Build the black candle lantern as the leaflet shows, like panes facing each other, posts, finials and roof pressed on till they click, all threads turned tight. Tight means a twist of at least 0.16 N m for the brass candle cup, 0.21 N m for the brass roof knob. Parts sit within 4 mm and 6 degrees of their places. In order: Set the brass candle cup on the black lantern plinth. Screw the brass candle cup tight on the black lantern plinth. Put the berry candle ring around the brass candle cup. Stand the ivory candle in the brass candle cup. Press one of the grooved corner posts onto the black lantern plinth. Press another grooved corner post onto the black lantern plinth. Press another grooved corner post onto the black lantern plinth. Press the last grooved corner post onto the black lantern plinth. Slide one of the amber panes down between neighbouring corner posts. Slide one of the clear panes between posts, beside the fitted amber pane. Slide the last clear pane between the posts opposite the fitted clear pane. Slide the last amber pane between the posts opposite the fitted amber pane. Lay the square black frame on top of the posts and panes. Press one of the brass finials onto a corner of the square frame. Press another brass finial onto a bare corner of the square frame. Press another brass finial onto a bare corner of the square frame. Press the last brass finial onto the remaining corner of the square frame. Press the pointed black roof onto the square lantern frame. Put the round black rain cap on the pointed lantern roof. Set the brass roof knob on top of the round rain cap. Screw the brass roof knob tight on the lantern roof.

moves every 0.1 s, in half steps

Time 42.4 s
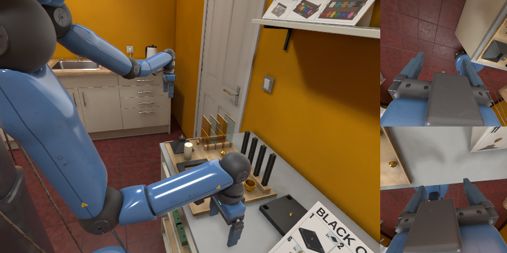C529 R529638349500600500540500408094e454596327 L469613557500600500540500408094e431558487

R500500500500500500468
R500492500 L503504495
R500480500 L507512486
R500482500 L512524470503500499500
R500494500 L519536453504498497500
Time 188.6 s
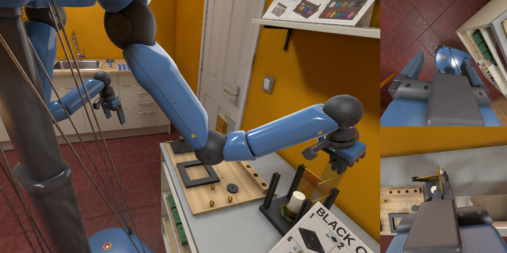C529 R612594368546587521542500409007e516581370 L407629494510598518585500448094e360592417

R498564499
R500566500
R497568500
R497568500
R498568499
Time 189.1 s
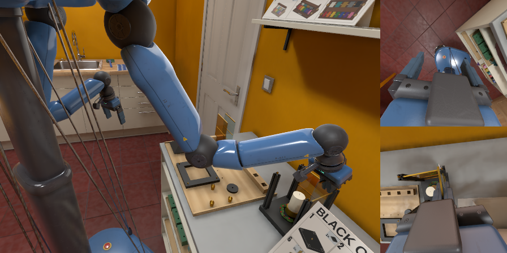C529 R612613368546587521542500409007e510585371 L407629494510598518585500448094e360592417

R500566500
R498556499
R497544500
R497532500
R499522502
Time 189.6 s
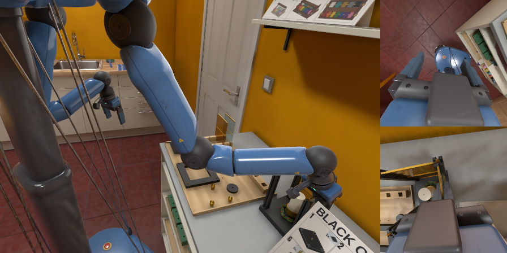C529 R612628368546586521541500409007e507586372 L407629494510598518585500448094e360592417

R500510500
R498502499
hold
hold
R500498500500500500511
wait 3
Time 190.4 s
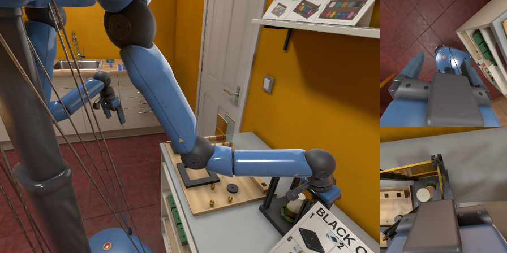C529 R612629368546587521541500409007e507586372 L407629494510598518585500448094e360592417

hold
hold
hold
hold
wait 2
R500502500
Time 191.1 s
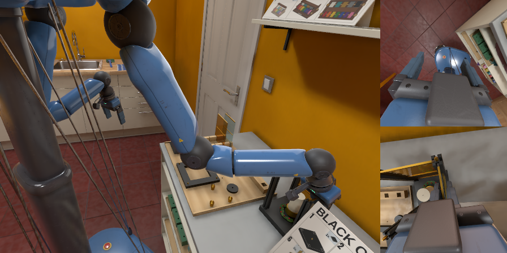C529 R612629368546587521541500409018e507586372 L407629494510598518585500448094e360592417

hold
hold
hold
R500486500
R500470500
R500454500
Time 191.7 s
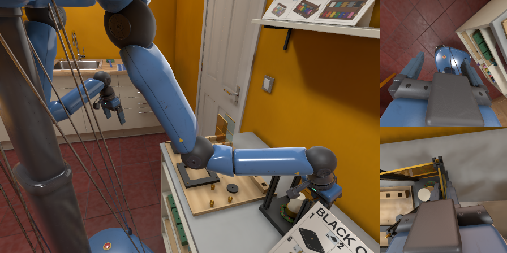C529 R612626368546586521541500409018e507586371 L407629494510598518585500448094e360592417

R499442502
R500436507500498500500
R500440517499494502505
R498446548499486502500
R494452580499476502500
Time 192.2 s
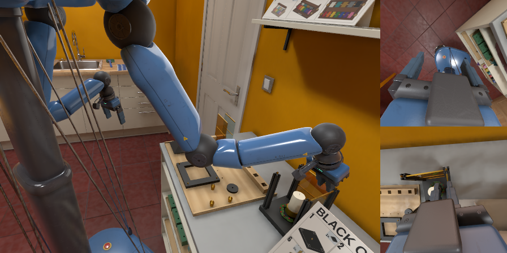C529 R612612371545587521544499410018e511584372 L407629494510598518585500448094e360592417

R489458598496470502500
R485464603496470502500
R483470606498468503500
R483476606498466503500
R480482606498468503500
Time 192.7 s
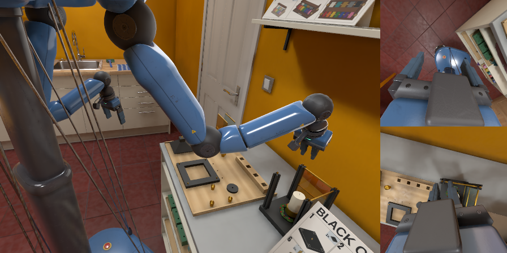C529 R608602398536588530568498427023e515582381 L407629494510598518585500448094e360592417

R480486606495468504500
R480492606495468504500
R479496608496468502500
R477504607496470502500
R477508607496470502500
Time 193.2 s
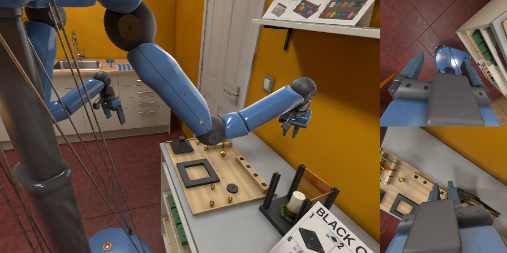C529 R602600431522591535588497453023e518579393 L407629494510598518585500448094e360592417

R474512605496470502500
R472516603495472504500
R471518602495472504500
R466518599496472502500
R460518597496474502500
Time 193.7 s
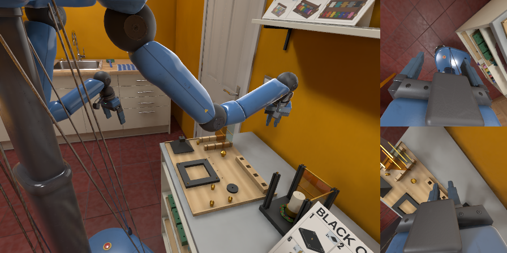C529 R594604460509593535598498479023e519574407 L407629494510598518585500448094e360592417

R455518596494474501500
R451520595496472499500
R446520592496472499500
R442518587494474501500
R438516583494474501500
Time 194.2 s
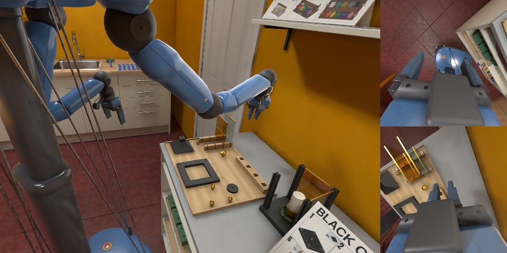C529 R580610486500595531600498505023e517569420 L407629494510598518585500448094e360592417

R433518582494474501500
R431518579494474501500
R435518566497476500500
R443518555497478500500
R460518535497486500500
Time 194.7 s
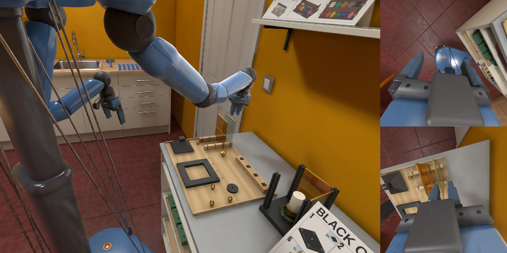C529 R562616506492596525596500529023e512563432 L407629494510598518585500448094e360592417

R477516518500492500500
R490510507
hold
hold
hold
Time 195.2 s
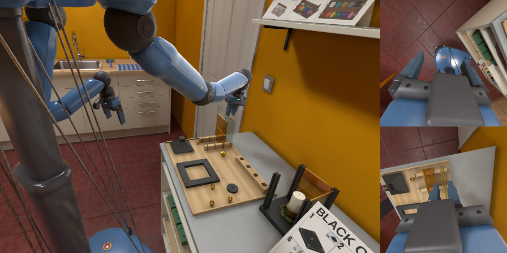C529 R559618508492597525595500532023e511563434 L407629494510598518585500448094e360592417

R500508497
R500520497
R500534497
R501544498
R501548498
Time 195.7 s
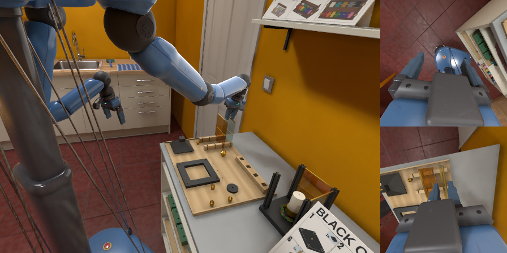C529 R559625508491597525595500532023e511563434 L407629494510598518585500448094e360592417

R500546500
R500538500
R500526500
R498512499
hold
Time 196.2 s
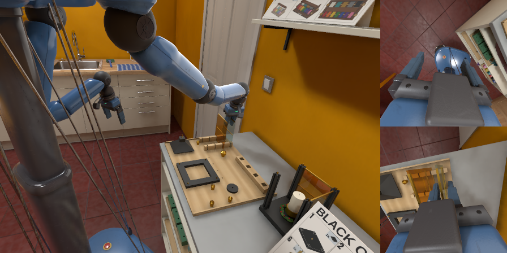C529 R559634508491597525595500532023e512562435 L407629494510598518585500448094e360592417

hold
R500500500500500500477
R500500500
hold
hold
hold
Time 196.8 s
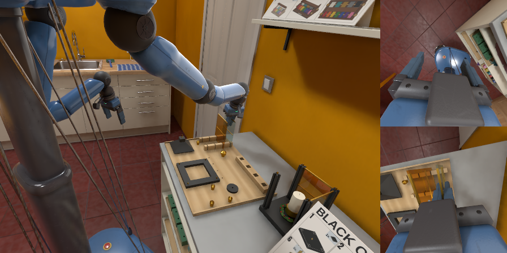C529 R559634508492596525595500532007e512562435 L407629494510598518585500448094e360592417

hold
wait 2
R500486500
R500472500
R500456500
R502442497
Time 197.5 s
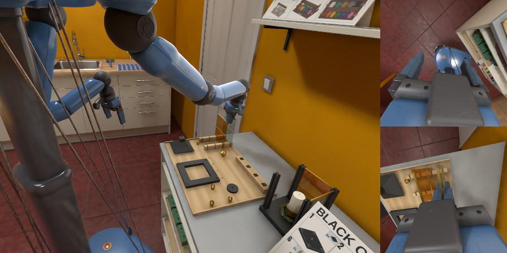C529 R559629508491597525595500532007e511563434 L407629494510598518585500448094e360592417

R511430491500502500500
R526426482500506500500
R542428466500510500500
R554432453500514500500
R561436443501516498500
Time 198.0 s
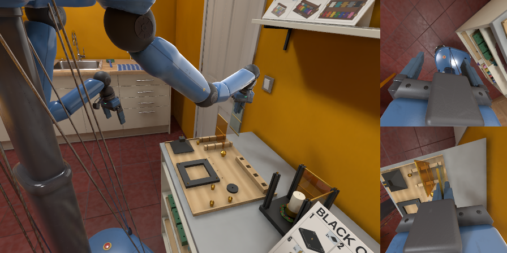C529 R567609501494597525597500525007e515563430 L407629494510598518585500448094e360592417

R562442438501518498500
R559448432501520498500
R559452429501522498500
R558458426501524498500
R558460423501526498500
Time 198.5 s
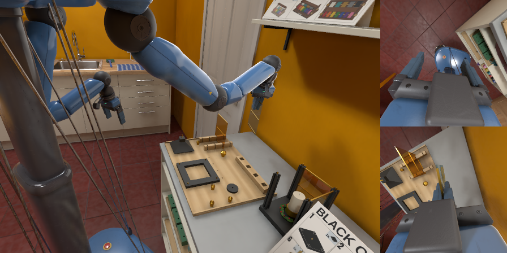C529 R584595482501596527600498505007e522563422 L407629494510598518585500448094e360592417

R557464418500526497500
R554468415500528497500
R552472414501530498500
R549476412501530498500
R547478408501532498500
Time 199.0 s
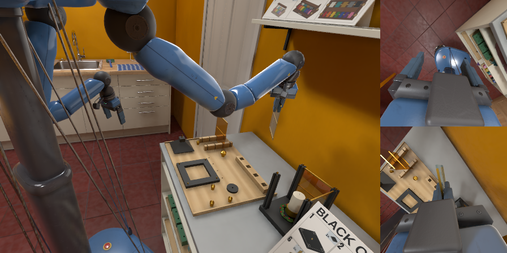C529 R599587458510596527597496477007e528564411 L407629494510598518585500448094e360592417

R545480407502534497500
R543480406501534496500
R539482402500532497500
R533482403501532498500
R531480402502534497500
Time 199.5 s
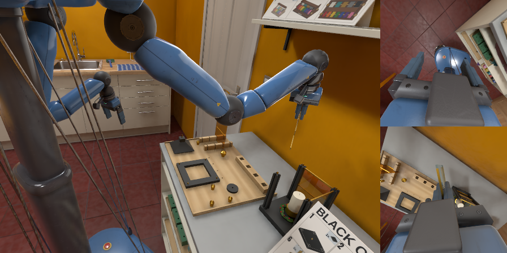C529 R611582432520595523585494448007e531565399 L407629494510598518585500448094e360592417

R525480400502534497500
R521480399502534497500
R519480398502534497500
R515480397502534497500
R510480397504534495500
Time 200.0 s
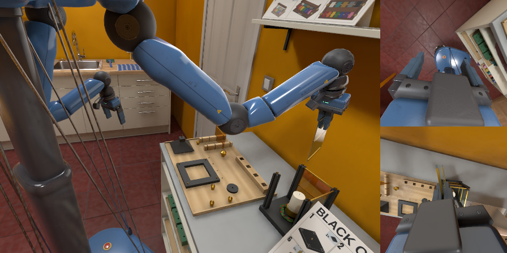C529 R617577403530594518563494423007e533566387 L407629494510598518585500448094e360592417

R506482399504532495500
R501486410501528496500
R499492423500526497500
R497500446501518498500
R498504469501510498500
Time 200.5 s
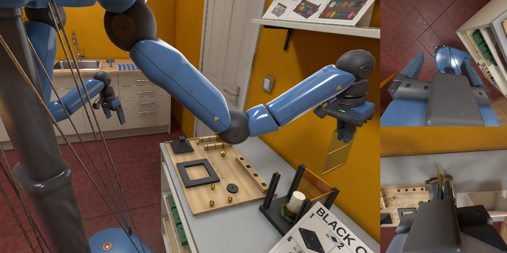C529 R618575381537592511542494409007e531567377 L407629494510598518585500448094e360592417

R499504487
hold
hold
hold
B500504500
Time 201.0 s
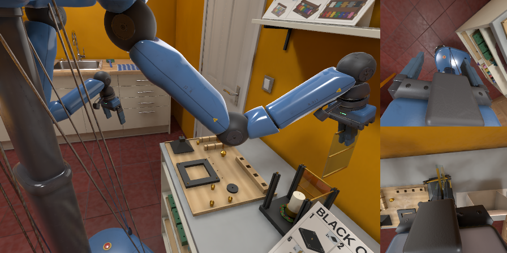C529 R618575379537592510540494409007e531568377 L407629494510598518585500448094e360592417

B500515501
R496496502 B500529503
B499540504
B499544503
B499542503
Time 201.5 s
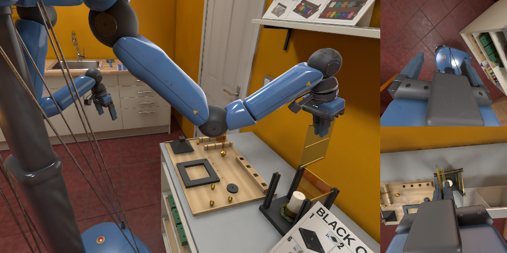C529 R602575392537592511541494409007e518568387 L391629505510598518586500449094e347592426

B499532503
B499517502
hold
hold
hold
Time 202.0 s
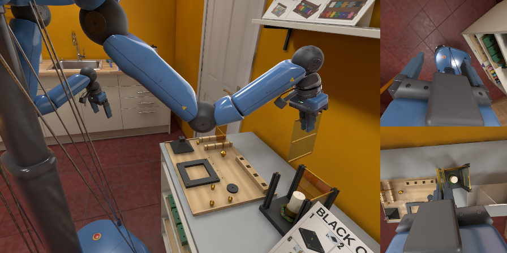C529 R598576396537592511541494409007e511568393 L386629508510598518586501449094e340592431

hold
hold
hold
hold
hold
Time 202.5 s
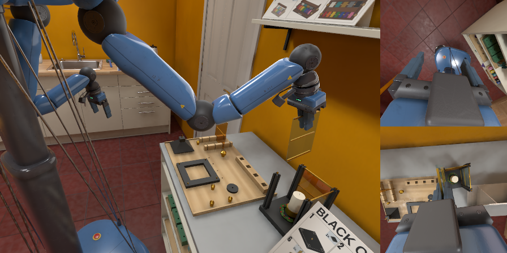C529 R596574398538592511542493409007e511568393 L384629509511598518586500449094e340592431

hold
hold
R500494500
R496486502499500504500
R497500500500500510500
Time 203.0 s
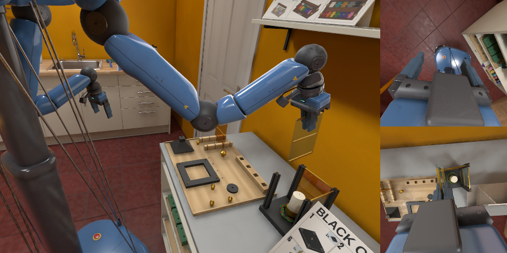C529 R598574397535593511542495409007e512567393 L385629508510598518586500449094e340592431

R501524496500502513500
R503542492499502514500
R503546492500500513500
R502536494501500508500
R500522497499500504500
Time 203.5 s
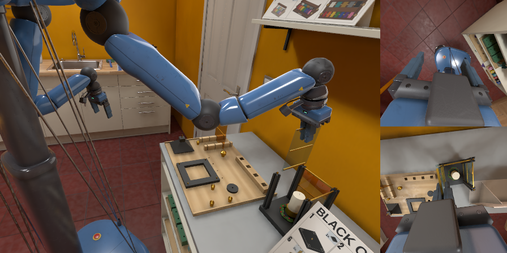C529 R598584395525596511541500409007e513565392 L385629508510598518586500449094e340592431

R497508500499500502500
hold
hold
hold
R495500504
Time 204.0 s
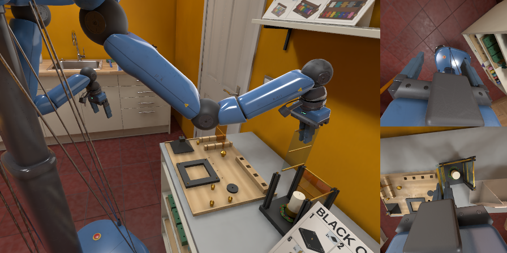C529 R598586395524596511541500409007e513565392 L385629508510598518586500449094e340592431

R492502507
R494502505
hold
hold
hold
hold
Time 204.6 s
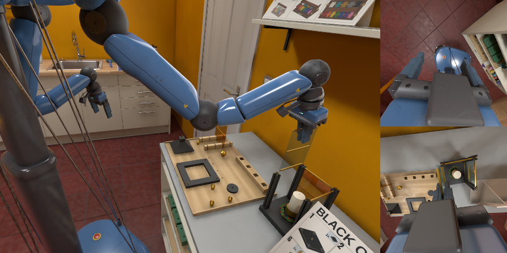C529 R597586396524596511541500409007e512567393 L385629508510598518586500449094e340592431

hold
R498506499
R498512499
R498516499
R500514500
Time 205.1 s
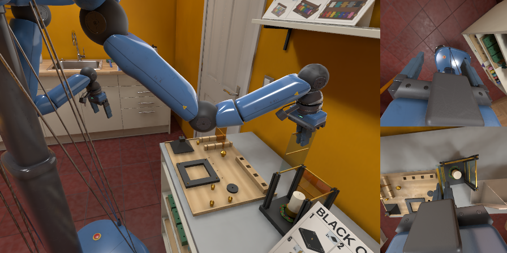C529 R597589396524597511541500409007e511568393 L385629508510598518586500449094e340592431

R500508500
hold
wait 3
R497498500
hold
hold
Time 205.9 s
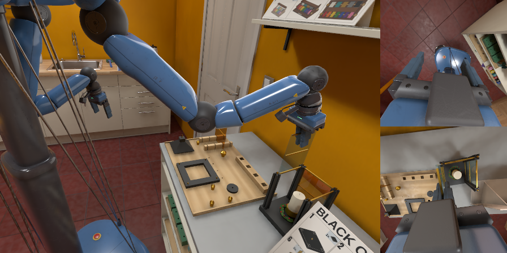C529 R597590396524596511541500409007e511568393 L385629508510598518586500449094e340592431

hold
R499508502
R497522500
R498538499
R498552499
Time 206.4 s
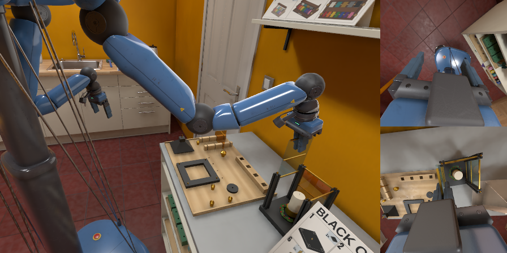C529 R597597396524597511541500409007e509570393 L385629508510598518586500449094e340592431

R500562500
R500566500
R500568500
R497568500
R497566500
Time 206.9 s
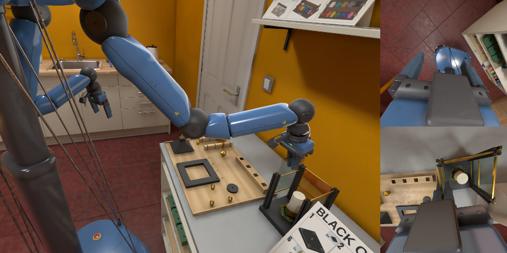C529 R597616396524597511541500409007e504574393 L385629508510598518586500449094e340592431

R500564500
R498558499
R498546499
R500532500
R499522502
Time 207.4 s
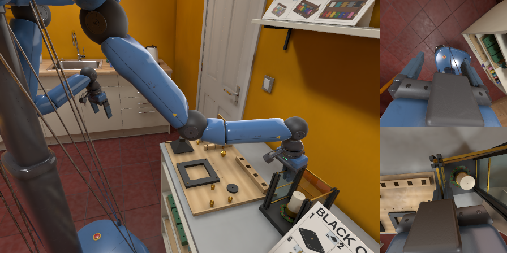C529 R597629396524596511541500409007e503576393 L385629508510598518586500449094e340592431

R497510500
hold
hold
R500500500
R500500500500500500511
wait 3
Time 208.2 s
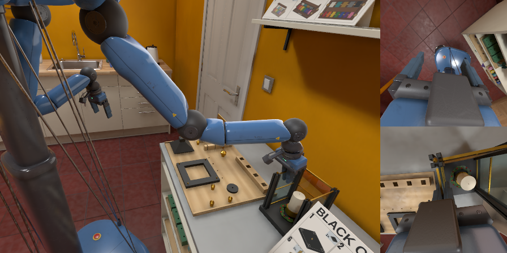C529 R596630396524596511541500409007e503576393 L385629508510598518586500449094e340592431

hold
hold
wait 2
R500486500
R500472500
R500456500
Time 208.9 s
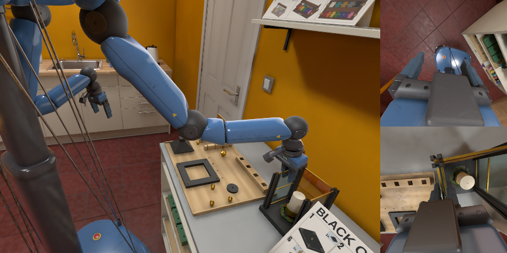C529 R596627396524596511541500409018e503576393 L385629508510598518586500449094e340592431

R500446500
R499442504
R499444514502496501500
R498460546503484500500
R495480576503472500505
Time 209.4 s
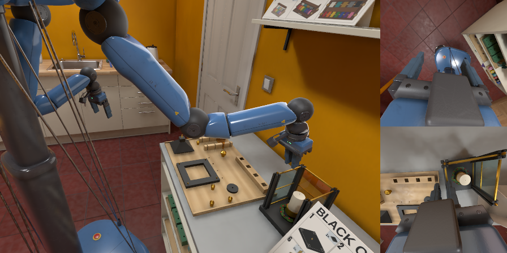C529 R596613401524596513546500411018e504574395 L385629508510598518586500449094e340592431

R492496594503466500500
R489502599506466499500
R483504600506466499500
R480502597506466499500
R478502596507466498500
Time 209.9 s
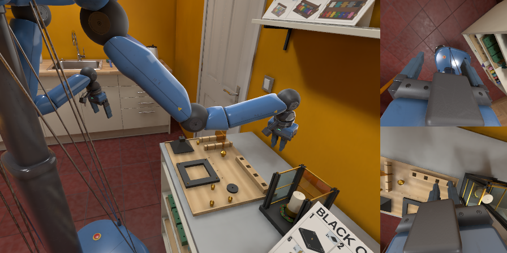C529 R593613428518595524572503431023e504574404 L385629508510598518586500449094e340592431

R476502596507464498500
R470502595507464498500
R467502595507466498500
R462502594506466499500
R461502593507466498500
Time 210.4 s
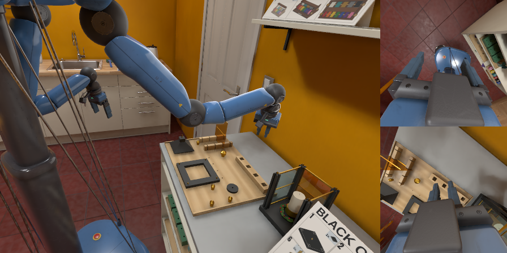C529 R584614454510594534591505459023e502574413 L385629508510598518586500449094e340592431

R458500591507466498500
R452500589507466498500
R449500589507466498500
R446502587508466499500
R442500584508466499500
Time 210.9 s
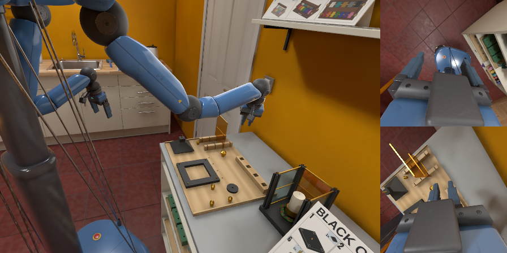C529 R571615479500591542599504491023e499574422 L385629508510598518586500449094e340592431

R441500583510466497500
R439500579510466497500
R437500575508466499500
R440500567507470498500
R448504553507476498500
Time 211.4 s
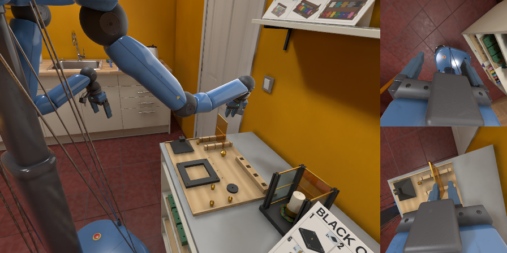C529 R556615499489588546598502520023e495574430 L385629508510598518586500449094e340592431

R464508535506484499500
R477512520503490500500
hold
R499502502502498501500
hold
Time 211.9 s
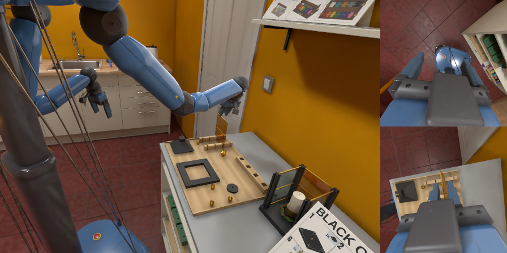C529 R548617506484587548595500532023e493574432 L385629508510598518586500449094e340592431

R500500500
hold
R496508499
R493520500
R493534500
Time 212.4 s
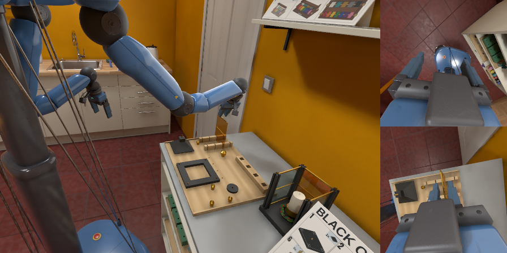C529 R548618506484586548595500532023e493575431 L385629508510598518586500449094e340592431

R496544499
R500550500
R501548498
R501536498
R500524500
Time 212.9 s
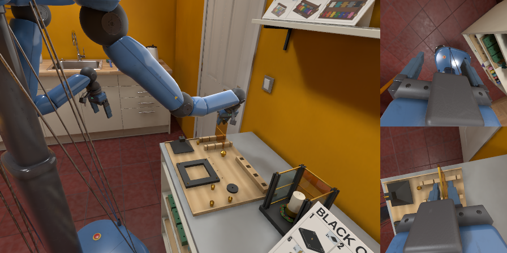C529 R547631506484586548595500532023e492575431 L385629508510598518586500449094e340592431

R500512500
hold
hold
R498500499500500500477
hold
hold
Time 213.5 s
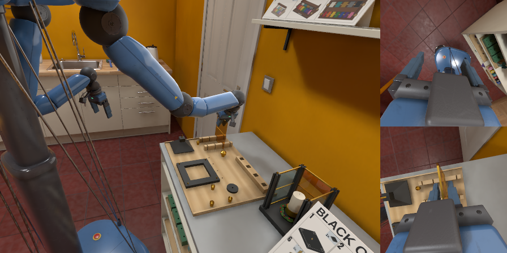C529 R547633506484586548595500532023e492575431 L385629508510598518586500449094e340592431

hold
hold
hold
hold
hold
R500484500
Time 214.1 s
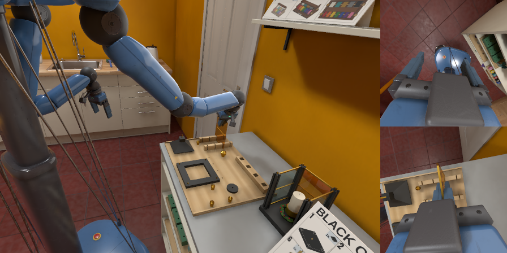C529 R547633506484586548595500532007e492575431 L385629508510598518586500449094e340592431

R500470500
R500454500
R504440498498502499500
R518438483496512499500
R535444466494522498500
